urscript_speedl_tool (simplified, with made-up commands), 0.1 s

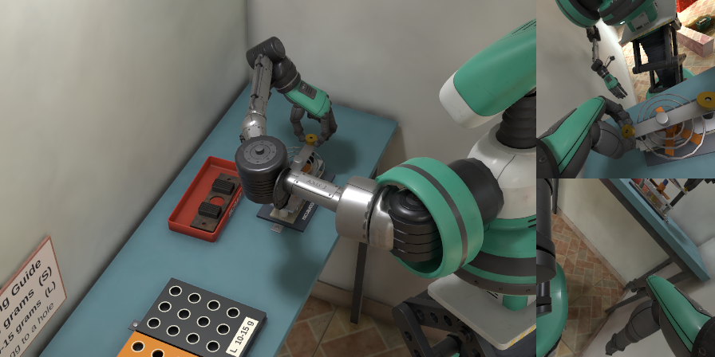R 465 1430 1321, 0 100 1, -99 0 17, 96, tips 15 -12 123, 21 106 124, 4 106 125, -12 107 122, -28 104 102. L 93 1206 1360, 0 100 0, -97 0 24, 20, tips 16 -29 124, 24 -63 126, 6 -65 124, -10 -41 56, -22 -41 51. Base. Camera 2123, 0 70 71, 100 0 0

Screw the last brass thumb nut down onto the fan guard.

right: speedl(in_tool([0.000, 0.000, 0.000, 0.00, 0.00, 0.00]), a=5)
right: rq_move(0)
right: set_thumb([0.000, 0.000, 0.000])
right: set_index([0.000, 0.000, 0.000])
right: set_middle([0.000, 0.000, 0.000])
right: set_ring([0.000, 0.000, 0.000])
right: set_little([0.000, 0.000, 0.000])
left: speedl(in_tool([0.000, 0.000, 0.000, 0.01, 0.01, -1.29]), a=5)
left: rq_move(196)
left: set_thumb([0.000, 0.000, 0.000])
left: set_index([-0.001, -0.016, 0.001])
left: set_middle([0.000, -0.019, 0.000])
left: set_ring([0.000, 0.000, 0.000])
left: set_little([0.000, 0.000, 0.000])
set_base([0.000, 0.000, 0.00])
